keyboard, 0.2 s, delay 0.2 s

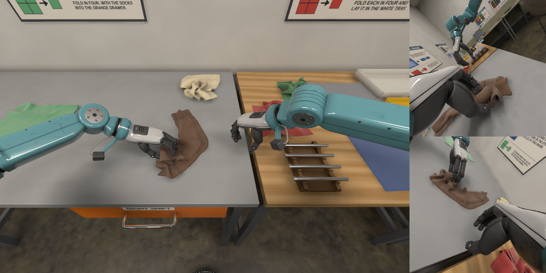R 124 424 347, 0 100 0, -70 0 71, 40, tips 15 19 124, 21 74 125, 4 74 125. L -129 466 334, 31 95 3, -95 31 -9, 35, tips 16 -21 124, 21 -71 126, 4 -72 125. Base. Head 0 49. Camera 1317, 0 75 66, 100 0 0

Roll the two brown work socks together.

L> x14 thumb -1 -2 0 index 0 4 0 middle 0 3 0
